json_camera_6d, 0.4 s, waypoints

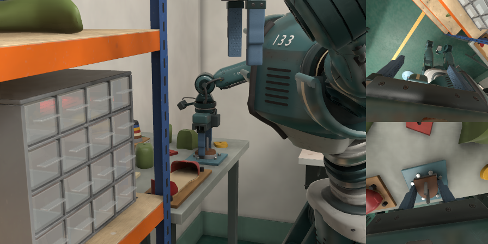R 69 85 1552, 1 97 22, 35 -21 91, 53. L 88 -101 716, 1 97 23, -11 -23 97, 110. Base. Camera 460, -1 -98 -22
{"right": {"position": [0.069, 0.085, 1.552], "rotation": [-0.938, -0.072, 0.339, 0.347, -0.212, 0.914], "gripper": 0.053}, "left": {"position": [0.088, -0.101, 0.716], "rotation": [-0.993, 0.039, -0.108, -0.114, -0.226, 0.967], "gripper": 0.110}, "base": [0.000, 0.000, 0.000]}

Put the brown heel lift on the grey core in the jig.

{"right": {"position": [0.069, 0.085, 1.552], "rotation": [-0.938, -0.073, 0.339, 0.347, -0.211, 0.914], "gripper": 0.073}, "left": {"position": [0.088, -0.101, 0.716], "rotation": [-0.993, 0.039, -0.108, -0.114, -0.226, 0.967], "gripper": 0.110}, "base": [0.000, 0.000, 0.000]}
